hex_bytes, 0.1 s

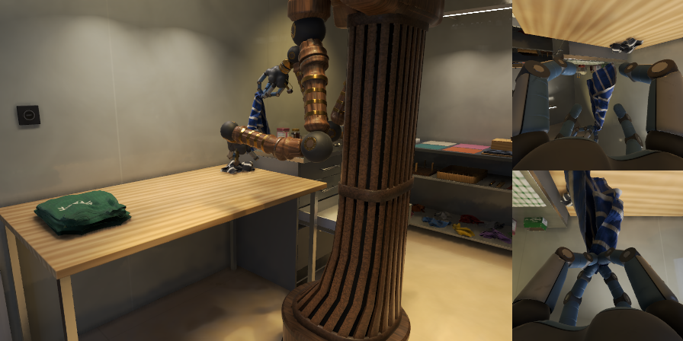R 40 29 1974, -54 67 52, -83 -53 -18, 8, tips 0 -13 174, 14 -1 174, -1 14 174, -9 -3 172. L -44 278 1751, 22 38 90, -75 65 -9, 109, tips 0 65 179, 65 0 179, 0 -64 179, -64 0 179. Base. Camera 1319, 0 22 98, 100 0 0

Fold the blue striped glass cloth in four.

800800800800800800FFF80080080080080080080080080080080080080080080080080080070B800800800800800800800800800800800800800800800
